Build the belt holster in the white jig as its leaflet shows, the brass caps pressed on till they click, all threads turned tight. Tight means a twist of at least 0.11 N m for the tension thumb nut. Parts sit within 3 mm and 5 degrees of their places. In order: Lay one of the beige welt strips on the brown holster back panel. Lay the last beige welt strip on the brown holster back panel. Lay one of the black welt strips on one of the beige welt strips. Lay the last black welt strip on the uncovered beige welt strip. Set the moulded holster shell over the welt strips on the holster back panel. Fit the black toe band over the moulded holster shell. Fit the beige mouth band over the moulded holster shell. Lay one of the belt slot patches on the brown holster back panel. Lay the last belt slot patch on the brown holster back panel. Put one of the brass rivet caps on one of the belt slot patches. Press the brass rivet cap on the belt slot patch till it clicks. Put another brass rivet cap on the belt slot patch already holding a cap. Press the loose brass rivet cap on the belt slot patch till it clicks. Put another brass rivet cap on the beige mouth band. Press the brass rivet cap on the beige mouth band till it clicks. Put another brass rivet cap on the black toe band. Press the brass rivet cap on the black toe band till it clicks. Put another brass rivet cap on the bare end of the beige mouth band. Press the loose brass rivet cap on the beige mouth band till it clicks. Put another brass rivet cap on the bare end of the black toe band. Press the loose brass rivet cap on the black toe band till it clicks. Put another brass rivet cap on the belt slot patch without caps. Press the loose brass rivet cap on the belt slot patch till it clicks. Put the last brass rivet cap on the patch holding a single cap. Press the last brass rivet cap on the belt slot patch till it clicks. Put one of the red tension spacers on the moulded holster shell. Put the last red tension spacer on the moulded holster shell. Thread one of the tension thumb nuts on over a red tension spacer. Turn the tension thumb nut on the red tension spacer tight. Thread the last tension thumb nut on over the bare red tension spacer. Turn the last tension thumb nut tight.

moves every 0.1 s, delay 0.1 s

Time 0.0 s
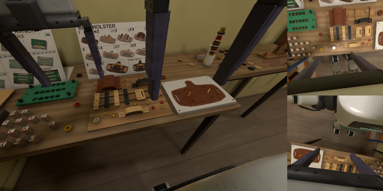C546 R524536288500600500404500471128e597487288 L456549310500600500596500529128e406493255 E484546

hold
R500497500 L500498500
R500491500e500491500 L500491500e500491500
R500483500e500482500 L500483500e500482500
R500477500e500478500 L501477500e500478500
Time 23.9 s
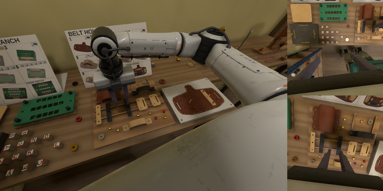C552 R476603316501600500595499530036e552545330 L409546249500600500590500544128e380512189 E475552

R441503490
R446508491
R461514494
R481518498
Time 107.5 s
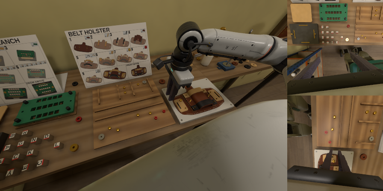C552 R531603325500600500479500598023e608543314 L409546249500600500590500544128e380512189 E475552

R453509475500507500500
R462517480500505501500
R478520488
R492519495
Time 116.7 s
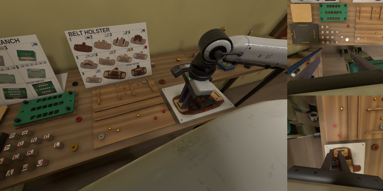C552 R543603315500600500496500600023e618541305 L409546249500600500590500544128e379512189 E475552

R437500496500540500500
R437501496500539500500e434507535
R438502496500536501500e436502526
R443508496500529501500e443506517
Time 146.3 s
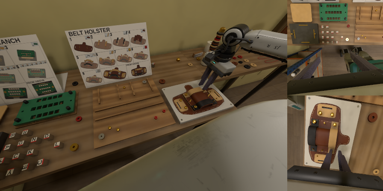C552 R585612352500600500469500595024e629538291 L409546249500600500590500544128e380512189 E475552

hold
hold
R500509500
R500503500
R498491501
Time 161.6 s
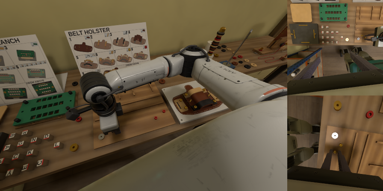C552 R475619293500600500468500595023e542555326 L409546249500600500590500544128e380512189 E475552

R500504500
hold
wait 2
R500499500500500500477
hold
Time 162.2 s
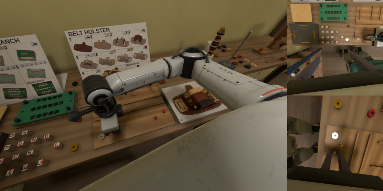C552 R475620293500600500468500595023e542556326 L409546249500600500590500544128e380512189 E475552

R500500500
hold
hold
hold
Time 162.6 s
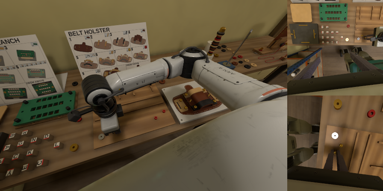C552 R475620293500600500468500595013e542556326 L409546249500600500590500544128e380512189 E475552

R500498500
R500493500
R500485500
R500475500
R507469503
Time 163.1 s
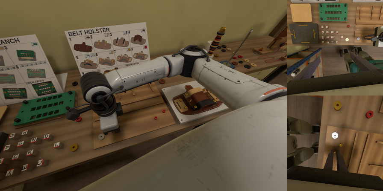C552 R475618293500600500468500595013e542555326 L409546249500600500590500544128e380512189 E475552

R519467508
R534474515
R549488521
R558498524
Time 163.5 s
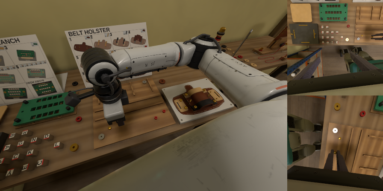C552 R483604297499600500468500595013e550548329 L409546249500600500590500544128e380512189 E475552

R559500525
R559500525
R559501525
R560501525
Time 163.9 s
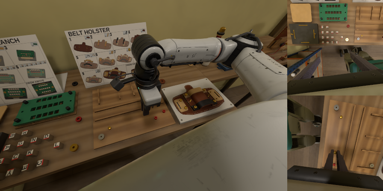C552 R508603308499600500468500595013e580547327 L409546249500600500590500544128e380512189 E475552

R560500525
R559500526
R559501526
R559500526
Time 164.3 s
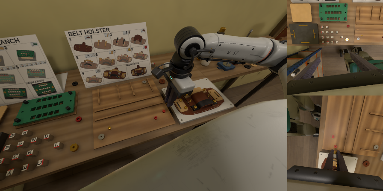C552 R534603319499600500468500595013e609544313 L409546249500600500590500544128e379512189 E475552

R559500525
R559500525
R559500525
R559500526
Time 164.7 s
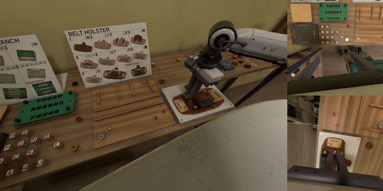C552 R560603330499600499468500595013e626538294 L409546249500600500590500544128e379512189 E475552

R559500526
R556503524
R551509522e506499488
R538516516
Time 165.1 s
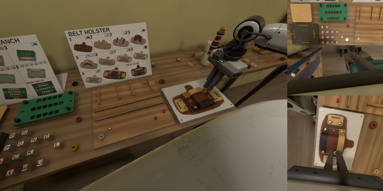C552 R586604342499600499468500595013e632534282 L409546249500600500590500544128e379512189 E475552

R519521509
R506519503
R500511500
R499504500
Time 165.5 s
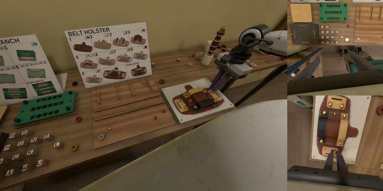C552 R596611346500600500468500595013e633534281 L409545249500600500590500544128e380512189 E475552

hold
hold
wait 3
R500502500
R500504500
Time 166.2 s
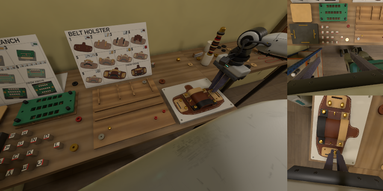C552 R596612346500600500468500595013e633534281 L409545249500600500590500544128e380512189 E475552

R500506500
R500508500
R500507500
R500504500
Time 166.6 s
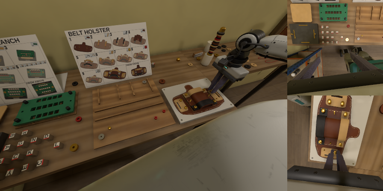C552 R596615346500600500468500595013e632535282 L409545249500600500590500544128e380512189 E475552

hold
hold
R500501500500500500510
hold
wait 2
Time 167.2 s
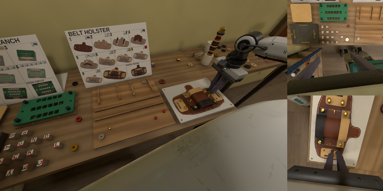C552 R596616346500600500468500595013e632535282 L409546249500600500590500544128e380512189 E475552

hold
hold
R500498500
R500496500
R499495502
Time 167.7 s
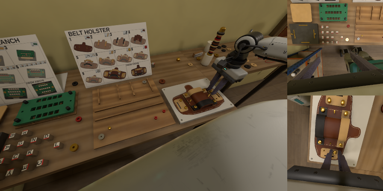C552 R596616346500600500468500595023e632535282 L409545249500600500590500544128e380512189 E475552

R498494506
R497496509
R497501509
R498503507
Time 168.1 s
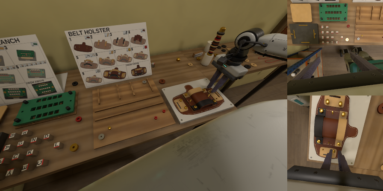C552 R595614348500600500468500595023e632535284 L409545249500600500590500544128e380512189 E475552

R499503503
hold
hold
hold
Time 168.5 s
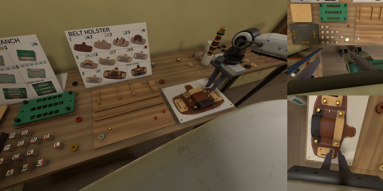C552 R595614350500600500468500595023e631536285 L409546249500600500590500544128e380512189 E475552

R500504500
R500506500
R500509499
R500513499
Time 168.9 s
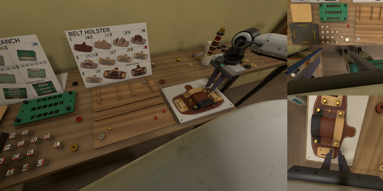C552 R595614351500600500468500595023e631536286 L409546249500600500590500544128e380512189 E475552

R500513500
R500514500
hold
hold
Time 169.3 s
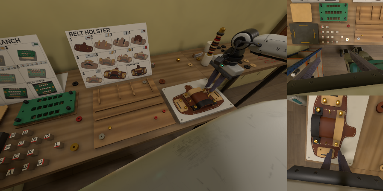C552 R595615351501600500468500595023e631536287 L409546249500600500590500544128e380512189 E475552

R500510500
R500504500
R500492500
R497480499
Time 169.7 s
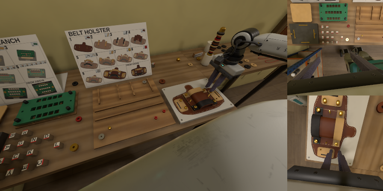C552 R595614350500600499468501595023e631536286 L409546249500600500590500544128e380512189 E475552

R486471494
R472473488
R458484483
R447495478
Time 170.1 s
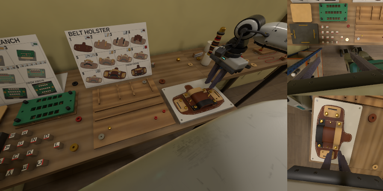C552 R586603347500600500468500595023e631535285 L409545249500600500590500544128e380512189 E475552

R443500476
R443501476
R443501476e481508531
R443500476e475506535
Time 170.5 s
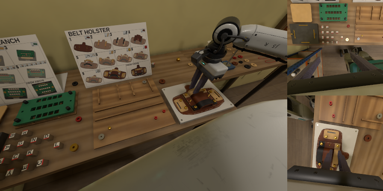C552 R565603337501600501468500595023e626539294 L409545249500600500590500544128e380512189 E475552

R443500477
R443500477
R442500476
R443501476
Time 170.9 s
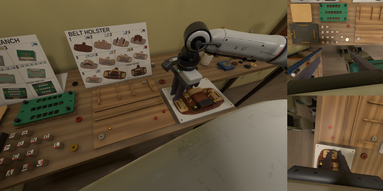C552 R536603325501600500468500595023e612542310 L409546249500600500590500544128e380512189 E475552

R443500476
R443500476
R442500476e439504523
R443500476e437501517
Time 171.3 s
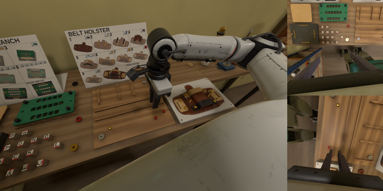C552 R511603314501600500468500595023e588546325 L409546249500600500590500544128e380512189 E475552

R443500477
R442500477
R442500476
R444502476
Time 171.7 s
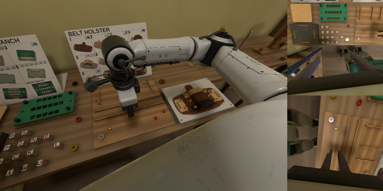C552 R489603305501600500468500595023e559547330 L409545249500600500590500544128e380512189 E475552

R450508479
R458515483
R475520490
R491520497
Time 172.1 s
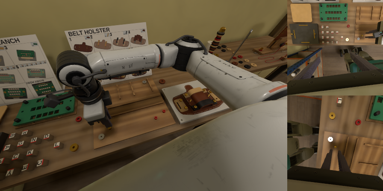C552 R468606296501600500468500595023e535548326 L409546249500600500590500544128e380512189 E475552

R499514500
R500507500
hold
hold
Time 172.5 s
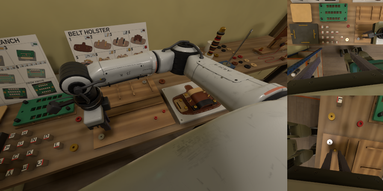C552 R465613295500600500468500595023e534551324 L409545249500600500590500544128e379512189 E475552

hold
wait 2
R500502500
R500505501
R501510501
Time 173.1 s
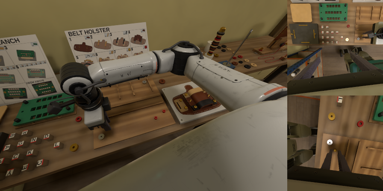C552 R465613295500600500468500595023e534551324 L409546249500600500590500544128e380512189 E475552

R501513500
R500513500
R499512500
R500508500
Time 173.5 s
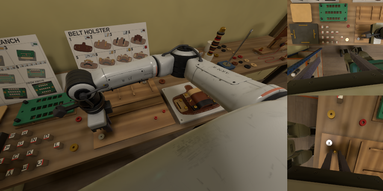C552 R465618295500600500468500595023e534554324 L409546249500600500590500544128e380512189 E475552

R500504500
R500501500
hold
hold
R500500500500500500477
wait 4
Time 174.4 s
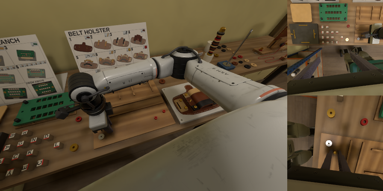C552 R465620295500600500468500595023e534555324 L409546249500600500590500544128e380512189 E475552

hold
hold
hold
R500497500
R500493500
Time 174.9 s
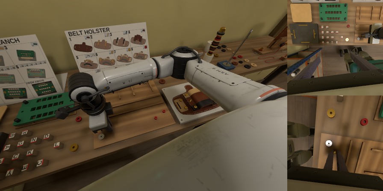C552 R465620295500600500468500595013e534555324 L409546249500600500590500544128e380512189 E475552

R500485500
R500477500
R506470502
R516466505
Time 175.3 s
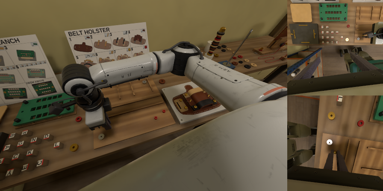C552 R465612295500600500468500595013e534552324 L409546249500600500590500544128e380512189 E475552

R532473509
R548487513
R557497517
R561500518
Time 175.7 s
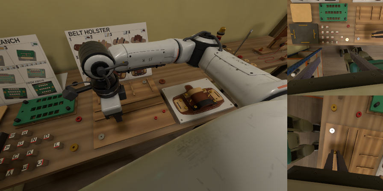C552 R482603300499600500468499595013e547547329 L409546249500600500590500544128e380512189 E475552

R561501517
R561501516
R561501517
R561501518
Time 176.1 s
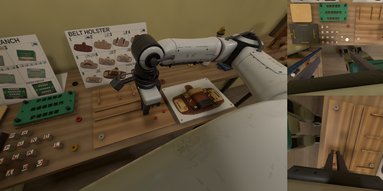C552 R505603307499600500468500595013e576547328 L409546249500600500590500544128e380512189 E475552

R560501517
R560501517
R560500517
R560500517
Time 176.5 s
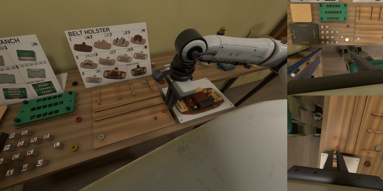C552 R534603315500600500468500595013e606544315 L409546249500600500590500544128e380512189 E475552

R560500517
R560500518
R561500518
R561500517
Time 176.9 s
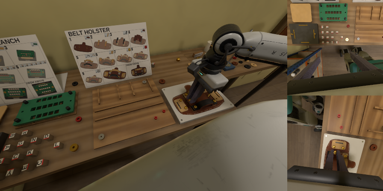C552 R561603323500600500468500595013e627538293 L409546249500600500590500544128e379512189 E475552

R560500517
R559501517e511493467
R556504516e508497473
R551510515
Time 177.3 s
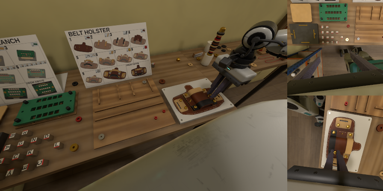C552 R587604331499600500468500595013e635533275 L409546249500600500590500544128e380512189 E475552

R537517511
R518520506
R504517502
R499510500
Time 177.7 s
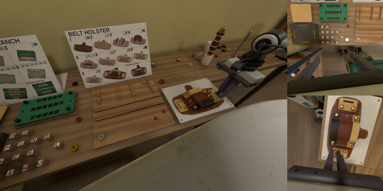C552 R600611335500600500468500595013e636531270 L409546249500600500590500544128e379512189 E475552

hold
R500501500
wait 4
R500501500
R501503500
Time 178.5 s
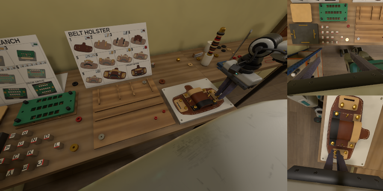C552 R600613335500600500468500595013e636531270 L409546249500600500590500544128e379512189 E475552

R501507500
R500509500
R500506500
R500503500
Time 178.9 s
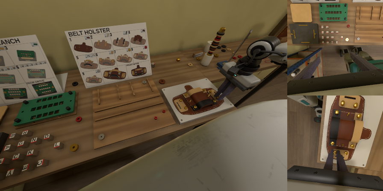C552 R600615335500600500468500595013e636531271 L409546249500600500590500544128e379512189 E475552

hold
hold
hold
R500500500500500500510
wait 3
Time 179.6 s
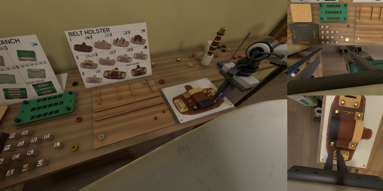C552 R600616335500600500468500595013e636531271 L409546249500600500590500544128e380512189 E475552

hold
hold
R500499500
R500497500
R500495498
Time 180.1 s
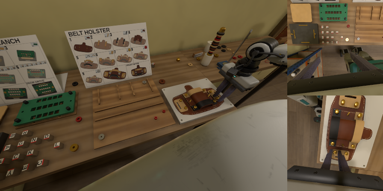C552 R600616335500600500468500595023e636531271 L409546249500600500590500544128e379512189 E475552

R501494494
R502496491
R503500491
R502503493
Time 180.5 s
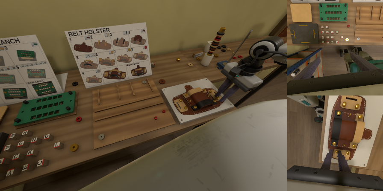C552 R601614333500600500468500595023e636530268 L409546249500600500590500544128e380512189 E475552

R501503497
hold
hold
R500504500
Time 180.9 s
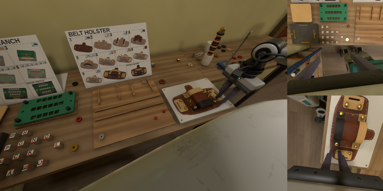C552 R601615331500600500468500595023e636530267 L409546249500600500590500544128e380512189 E475552

R500506500
R500509500
R500513499
R501513499
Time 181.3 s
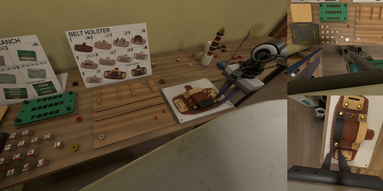C552 R601615332500600501468499595022e637530267 L409546249500600500590500544128e380512189 E475552

R501514499
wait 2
R501509499
R501503499
R500492499e500504501
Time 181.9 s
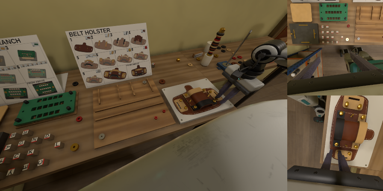C552 R601615332500600502468498595023e637530267 L409546249500600500590500544128e380512189 E475552

R498479499
R484471497
R469474494
R453485492
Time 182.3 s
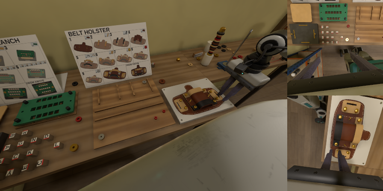C552 R598607330500600500468500595023e636530266 L409546249500600500590500544128e379512189 E475552

R443495490
R439500489
R438501489
R438501488
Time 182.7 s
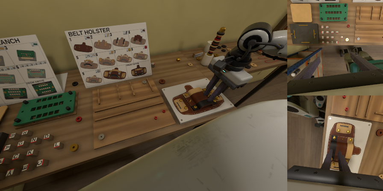C552 R575603326501600500468500595023e633533279 L409546249500600500590500544128e380512189 E475552

R438500488
R438500489e464517554
R439502489e456514552
R445508490
